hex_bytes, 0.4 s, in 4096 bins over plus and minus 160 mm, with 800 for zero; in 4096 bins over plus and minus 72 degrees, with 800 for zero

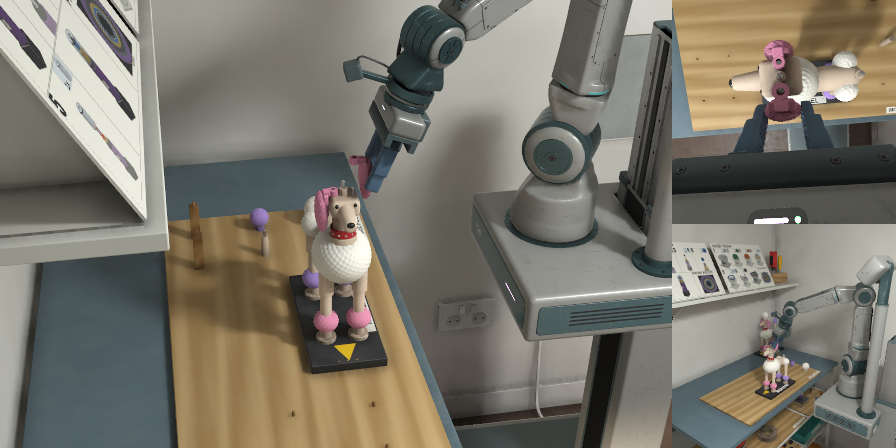R 52 723 1300, -36 93 -6, -17 0 99, 34. Camera 1037, 0 53 85, 100 0 0

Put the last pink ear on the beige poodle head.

7C17FE8A98068007ECC62
